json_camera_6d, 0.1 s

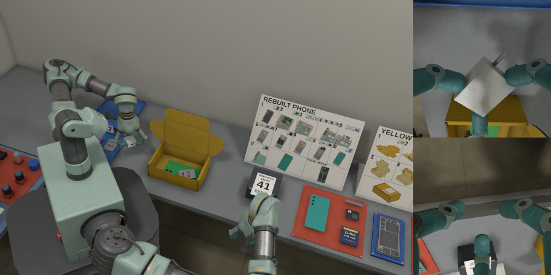R 127 320 1375, -16 51 85, -59 -73 33, 40, tips 0 -28 147, 25 14 146, -24 14 146. L -310 19 1718, -5 70 71, -22 -70 68, 45, tips 0 33 133, 22 -14 131, -27 -19 134. Base. Camera 2151, 6 -71 -71
{"right": {"position": [0.127, 0.320, 1.375], "rotation": [-0.789, 0.450, -0.418, -0.594, -0.733, 0.332], "gripper": 0.040, "thumb": [0.000, -0.028, 0.147], "index": [0.025, 0.014, 0.146], "middle": [-0.024, 0.014, 0.146]}, "left": {"position": [-0.310, 0.019, 1.718], "rotation": [-0.975, 0.119, -0.190, -0.217, -0.705, 0.675], "gripper": 0.045, "thumb": [0.000, 0.033, 0.133], "index": [0.022, -0.014, 0.131], "middle": [-0.027, -0.019, 0.134]}, "base": [0.000, 0.000, 0.000]}

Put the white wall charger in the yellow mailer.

{"right": {"position": [0.127, 0.321, 1.375], "rotation": [-0.789, 0.451, -0.418, -0.594, -0.734, 0.330], "gripper": 0.040, "thumb": [0.000, -0.028, 0.147], "index": [0.025, 0.014, 0.146], "middle": [-0.024, 0.014, 0.146]}, "left": {"position": [-0.248, 0.045, 1.696], "rotation": [-0.993, 0.029, -0.114, -0.101, -0.708, 0.699], "gripper": 0.030, "thumb": [0.000, 0.023, 0.130], "index": [0.016, -0.011, 0.128], "middle": [-0.016, -0.008, 0.127]}, "base": [0.000, 0.000, 0.000]}
